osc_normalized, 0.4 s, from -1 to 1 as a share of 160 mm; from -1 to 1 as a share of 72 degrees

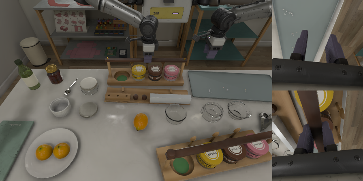R 453 -130 150, 0 0 -100, -100 1 0, 21. L 443 183 177, 0 0 -100, -100 1 0, 38. Base. Camera 1133 -179 646, -68 -1 -74, -1 100 -1

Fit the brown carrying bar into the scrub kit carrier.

[0.000, 0.000, 0.000, 0.000, 0.000, 0.000, 0.23, 0.000, 0.000, 0.000, 0.000, 0.000, 0.000, 0.18, 0.000, 0.000, 0.000]
